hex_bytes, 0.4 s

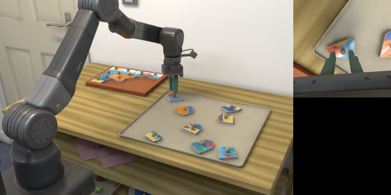R 80 634 1375, 0 100 0, 27 0 -96, 28. Base. Camera 683, -2 44 90, 100 5 0

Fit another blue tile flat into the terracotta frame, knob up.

7F68128748087FB801BE0800800800
